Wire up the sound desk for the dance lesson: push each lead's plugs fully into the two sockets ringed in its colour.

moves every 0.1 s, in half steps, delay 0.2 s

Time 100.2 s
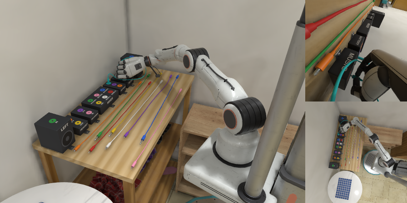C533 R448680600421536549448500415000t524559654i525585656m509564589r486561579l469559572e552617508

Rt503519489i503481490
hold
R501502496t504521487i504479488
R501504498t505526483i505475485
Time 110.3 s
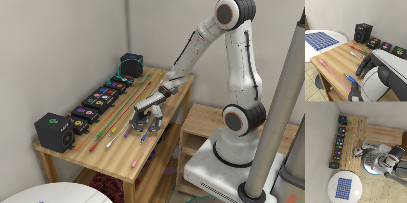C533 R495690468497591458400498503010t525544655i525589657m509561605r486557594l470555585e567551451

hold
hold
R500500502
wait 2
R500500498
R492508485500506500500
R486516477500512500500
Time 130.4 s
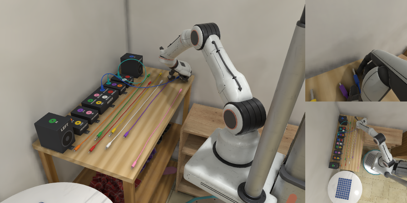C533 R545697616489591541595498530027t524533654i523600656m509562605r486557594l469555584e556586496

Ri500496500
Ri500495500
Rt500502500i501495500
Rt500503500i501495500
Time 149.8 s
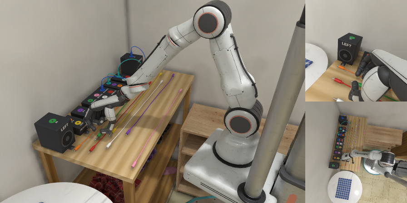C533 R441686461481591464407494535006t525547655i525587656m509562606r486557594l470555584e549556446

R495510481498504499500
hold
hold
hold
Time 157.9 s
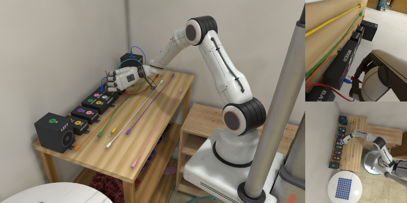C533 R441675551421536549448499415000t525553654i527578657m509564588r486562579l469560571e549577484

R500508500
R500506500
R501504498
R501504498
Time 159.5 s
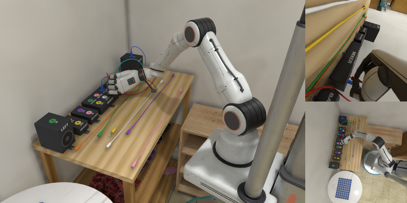C533 R442678551420536549448499415000t524553654i526578657m509564589r486561580l468559572e548579486

R503516497
R503520497
R503524497
R503528497500500498500t505527484i506473482
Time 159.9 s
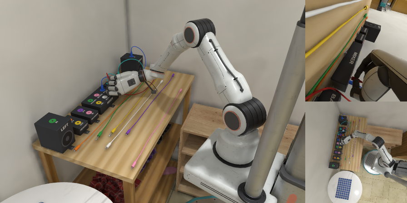C533 R442680551420536549448500415000t524554654i526578657m509564589r486561579l469559572e548580486

hold
hold
R501510498
R501502496
R501498496
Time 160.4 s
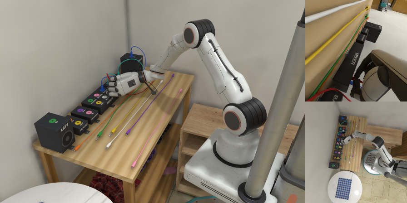C533 R442681551420536549448500415000t523554654i526578657m509564589r486561579l469559572e547580487

R501496498
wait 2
Rt505524486i505477484m500500499l500501499
Rt504520489i504480487m500501497r500502497l500501498
R501496498t503516492i503484490l500501498
Rt503514492i503486491r500501499l500500499
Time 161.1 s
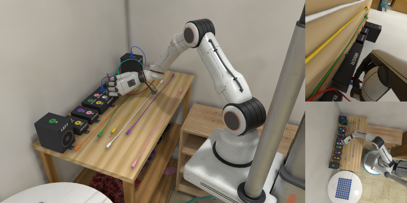C533 R442681550421537549447500415000t523553655i526578657m509564589r486561579l468559572e548580486

Rt502517491i501483489m500499501l501500501
Rt502520488i499480486r499499501
R501498498t504523487i501478485m500499502
Rt504518490i502482488m500500501r500500501
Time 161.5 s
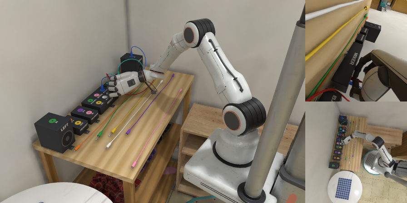C533 R442680550421536549447499415000t524553655i530578658m509565587r486562577l468560570e548580486

Rt502506497i502493496m500500499r500501500
Rt501499500i503500500r501501499l500500499
R501496498t501498500i503502500
R501498498t500498500i501503500r500500499
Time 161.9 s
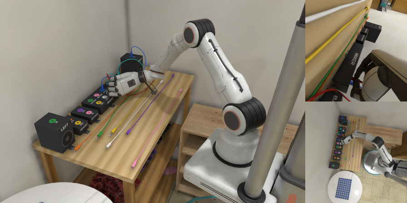C533 R442681550421536549447500415000t522553655i526578657m509564588r486562579l468560571e548580486

Rt500498500i501503500
Rt500495500i499507500m500499504r499499502l500499502
Rt501492500i498507500m500499508r500496508l501498504
Rt501495500m500499508r500497506l502495508
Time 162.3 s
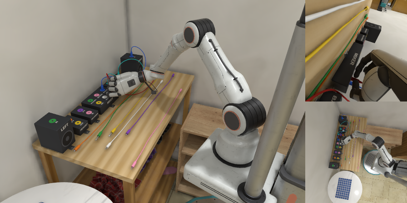C533 R442680550421536549448500415001t523550655i529580657m509564587r486562578l468560570e548580486

Rt501500500i498502499m500500508r500497509l501498507
Ri498500499m499500509r500499505l501499504
Rm499500508l501500502
R503496497m500499506r500500503l501500502
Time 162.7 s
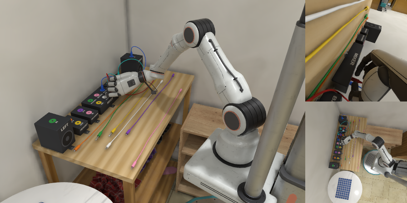C533 R442681550421536549448500415009t524544655i527587657m509563596r486559585l469556577e548580486

R518486490498500499500m500500503r500500503l501500502
R539472481491504496500m500500502r500500503l500500502
R556462475479512489500m500500501r500500503l500500502
R563462473467520481500l500500503
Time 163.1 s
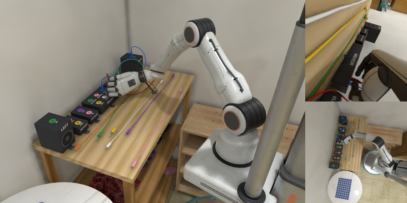C533 R443680549421537549448500415007t524546655i525587657m509562604r486558590l469556580e548578485

R569468480458530477500r500499502
R568478492453540476500
R560486511456548479500l501499501
R548492528461554484500
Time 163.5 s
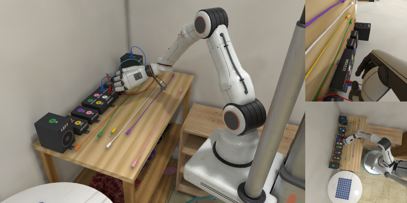C533 R457674544433556549435489425007t525546655i525587657m509562605r486558593l469556584e557566476

R537498545466558487500
R530500557471560490500
R528504565476562493500
R528504567479564497500
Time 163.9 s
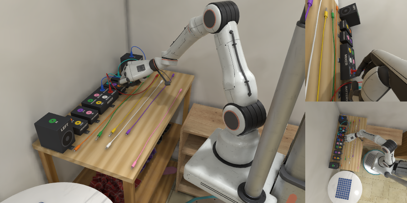C533 R469673550461578549410480460007t525546655i525587657m509562605r486557594l470555585e561560468

R527506563479564499500
R529506561481564498500
R530506557483564498500
R531504552484564500500
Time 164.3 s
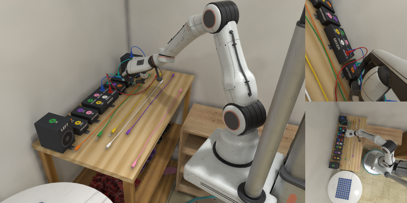C533 R477676564486588545403480509007t525546655i525587657m509562605r486557594l470555585e560560468

R532502548486564503500
R534498548489564505500
R533498546491564504500
R534494548493564506500
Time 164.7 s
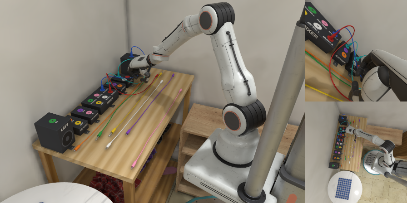C533 R484678575504594534418483555007t525546655i525587657m509562605r486557594l470555585e558561469

R536496547496562507500
R537500545496562509500
R537504545498564511500
R539506542501562512500
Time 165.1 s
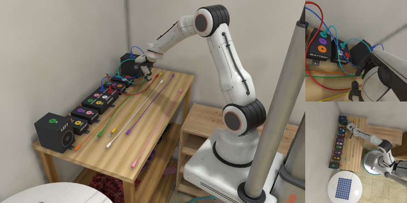C533 R493679584512597522454486587007t525546655i525587657m509562605r486557594l470555585e554564472

R540508540501562512500
R542508538503562512500
R541510536505562511500
R541510534507560513500
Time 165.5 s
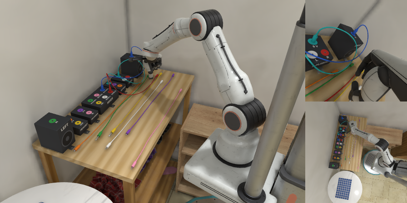C533 R501680593510598514500486599007t525546655i525587657m509562605r486557594l470555585e550570477

R541510534507560513500
R542510531509560512500
R542510529511560514500
R542510529513560513500
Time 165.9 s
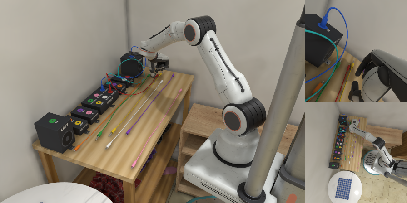C533 R510683601505599514550485585007t525546655i525587657m509562605r486557594l470555585e546580485

R542508529515558513500
R541508527516558515500
R541508525518554514500
R540510523518552514500
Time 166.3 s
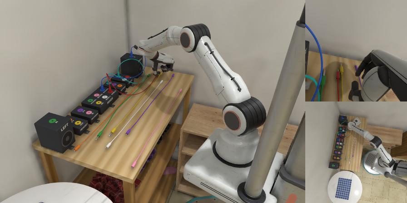C533 R518684608502598521580486558007t525546655i525587657m509562605r486557594l470555585e544587490

R538510520517548512500
R535508517517544510500
R530508514514538509500
R527510510512532509500
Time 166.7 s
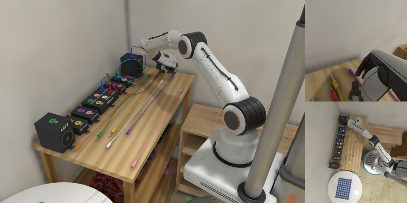C533 R528687614502594534598492517007t525546655i525587657m509562605r486557594l470555585e544599498

R525512509510524508500
R520512508507518504500
R511506504504510501500
hold
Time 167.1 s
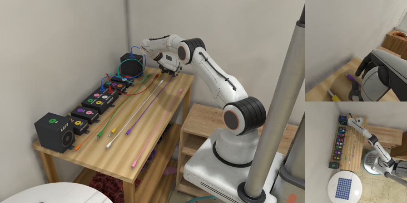C533 R533689617504591541600497496007t525546655i525587657m509562605r486557594l470555585e544604501

R501496498500500500500
hold
R502498500
R505502505500498500500
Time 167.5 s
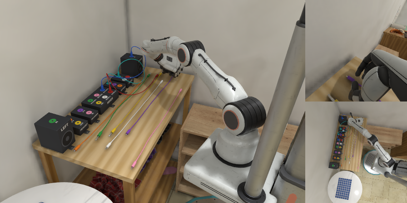C533 R534690618506590542600498491007t525546655i525587657m509562605r486557594l470555585e544607502

R513506513
R518508516500496502500
R516508515
R508510508
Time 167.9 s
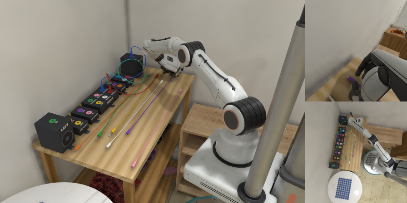C533 R535691620505591542600498492007t525546655i525587657m509562605r486557594l470555585e545608503

R502518501
R502518500
R501516498
R501514498
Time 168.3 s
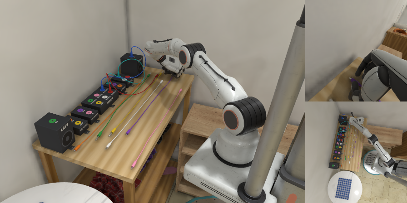C533 R537694622504591542600499493007t525546655i525587657m509562605r486557594l470555585e546610504

R499512496
hold
R501502498
hold
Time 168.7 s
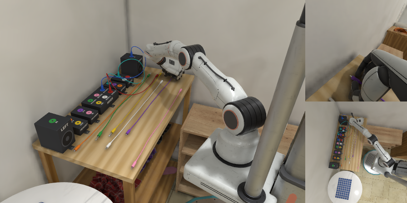C533 R537697622504591542600499493006t525547654i525587657m509562605r486557594l470555585e546612504

hold
R501500498t499504500i500495500
hold
Ri501495500
Rt500503500i501495500
Ri501495500
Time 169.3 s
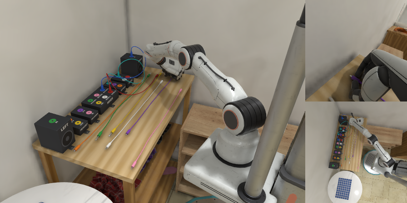C533 R537697622504591542600499493002t525550654i525584657m509562605r486557594l470555585e546612504

Rt500498500i500499499
Rt501506497i501494496m500500498r500501498l500501498
R501500498t501513493i502487492m500499495r500500496l501500496
Rt502519491i503483490r500500496l501501496
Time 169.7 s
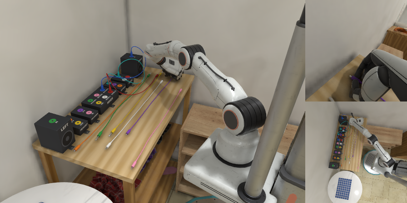C533 R537697622504591542600499493000t525551654i526581657m509562605r486557594l470555585e546612504

Rt502515493i503486492m500500495r500500496l501501496
Rt502512495i502488494m500500495r500500496l501501496
Rt501508497i501493497r500500496
Rm500500496r500501496l500501497
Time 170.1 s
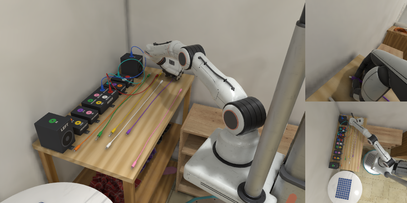C533 R537698622504591542600499493000t524553653i526579655m509561600r486557590l470556580e546612504

R501494498500498500500t502509496i502491496m500500496r500501496l500501497
R498472499500494498500t502512495i502489494m500500496r499501496l500501497
R494448499497488497500t502508497i502493497m500500496r499501496l500501497
R481438498494474493500t502509496i501492496m500501497
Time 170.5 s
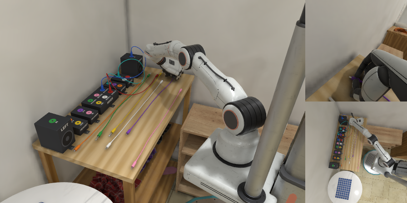C533 R537697622504591542600499494000t524553653i526579656m509561594r487557585l470558576e546612504

R474448496491460490500t502508496i501493496r500502498l500501498
R465454492491448488500t502510496i501491495m500502498r500502498l500501499
R459460485489440486500t502512495i502489494
R456464479491438486500t503514494i503487493r499502499
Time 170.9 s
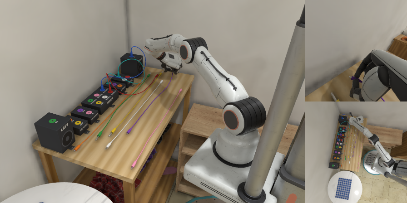C533 R533686622500593538598493518000t524553654i526579656m509562590r486559581l469559573e547597499

R457466475491438486500t503515492i503485492
R459468473493438487500t503517491i503483490
R459470473495436487500t503518490
R457470473497436488500t503520490i502481489
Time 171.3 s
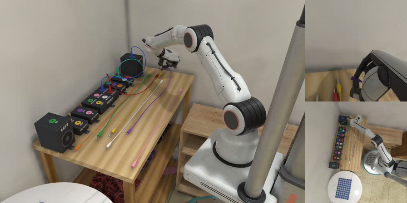C533 R524680618496595530582486556000t524553654i527579656m509564589r486561580l469560572e549586492

R457470473499436488500
R457470473502436489500
R457470475504438489500t505520489
R455472476506438490500
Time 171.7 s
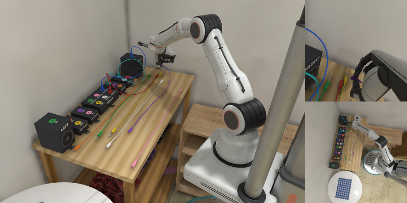C533 R515674612493597525545481587000t523553654i528578657m509564589r485561580l469560572e554574484

R453474476508438490500
R453476474510438491500
R453478474512438491500
R453482474513438493500
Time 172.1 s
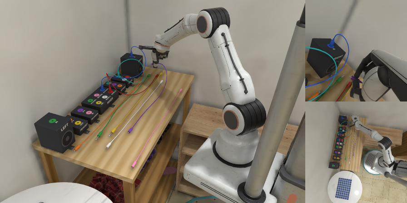C533 R505668607491596525499475597000t524553654i527578657m509564589r485561580l469560572e558567478

R451482475515440492500
R451484475517442494500
R451486475519442495500
R453488476521442495500
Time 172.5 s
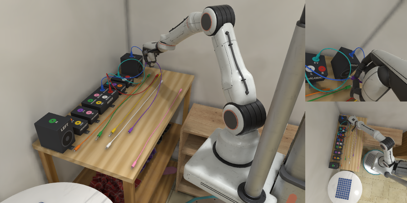C533 R492664601486594530449467580000t524553654i527578657m509564589r485561580l469560572e562564476

R453490476522442497500
R453490476524442496500
R458492477526444498500
R460494477527446500500t506521489
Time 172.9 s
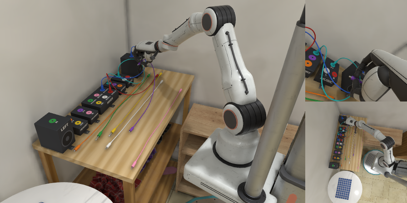C533 R481661596476589538420460545000t524553654i527578657m509564589r485561580l469560572e562566479

R462498478527446502500
R462500478527446502500
R462502480530446503500
R461502480530448505500
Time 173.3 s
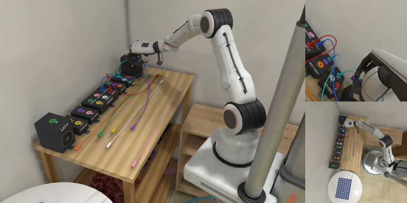C533 R473660592463582543410457506000t524553654i527578657m509564589r485561580l469560572e562570483

R461504482532450505500
R461504484532452507500
R461504482533452509500
R461506482535452508500
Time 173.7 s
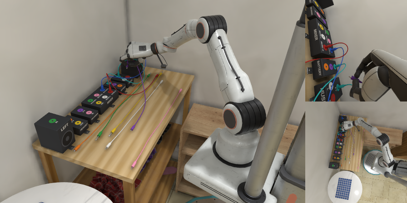C533 R463660587445571544417459462000t525553655i527578657m509564589r485561580l469560572e559578491

R461508480537452510500
R462512478535454510500
R466514477533458511500
R472516478531460511500
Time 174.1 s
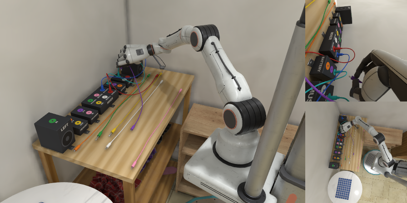C533 R453660583427556538439471426000t525553655i527578657m509564589r485561580l469560572e555590498

R479520478529464510500
R483522479525470509500
R487522478520476508500
R490524482515482505500
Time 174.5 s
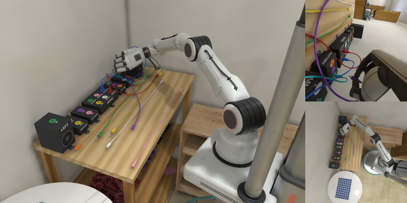C533 R446664578414543526466488407000t525553655i527578657m509564589r485561580l469560572e551603503

R493524487511488504500
R498516492507492503500
hold
Rt505517491i502485492r500501499
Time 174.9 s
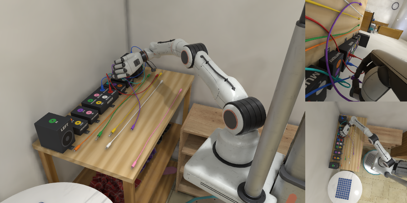C533 R443669574408536518481500402000t525553655i527578657m509564589r485561580l469560572e548613506

Rt504513493i501489494m500501498r500501498l500501499
Rt504510495i501492497m500501499
Rr500500499
Ri501492496m500500501l501499501
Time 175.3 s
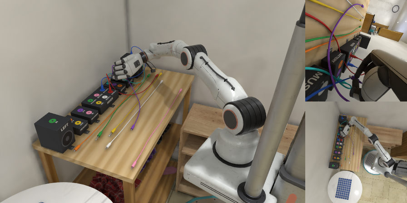C533 R444669574408536517482500402000t525553655i526578657m509564588r486561579l469560572e549613506

hold
hold
hold
hold
